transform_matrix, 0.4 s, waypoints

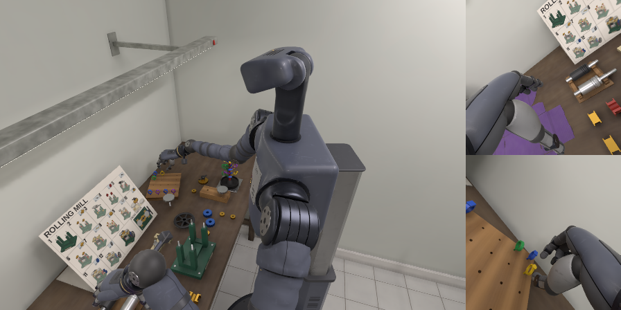R 566 -611 82, 35 -13 -93, 94 5 35, 15, tips 15 26 124, 15 68 125, 6 43 74, -10 40 66, -21 39 59. L 455 239 289, 0 0 -100, -95 30 0, 96, tips 15 12 123, 21 -106 124, 4 -106 125, -13 -107 122, -28 -104 102. Base. Camera 190 622 981, -1 -84 -55, -100 0 1
right matrix: -0.001 0.937 0.350 0.566 0.990 0.051 -0.134 -0.611 -0.143 0.347 -0.927 0.082; gripper: 0.015; thumb: 0.015 0.026 0.124; index: 0.015 0.068 0.125; middle: 0.006 0.043 0.074; ring: -0.010 0.040 0.066; little: -0.021 0.039 0.059
left matrix: -0.298 -0.955 0.002 0.455 -0.955 0.298 0.000 0.239 -0.001 -0.002 -1.000 0.289; gripper: 0.096; thumb: 0.015 0.012 0.123; index: 0.021 -0.106 0.124; middle: 0.004 -0.106 0.125; ring: -0.013 -0.107 0.122; little: -0.028 -0.104 0.102
base: 0.000 0.000 0.000

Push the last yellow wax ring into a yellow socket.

right matrix: -0.009 0.936 0.353 0.580 0.991 0.055 -0.120 -0.618 -0.132 0.349 -0.928 0.047
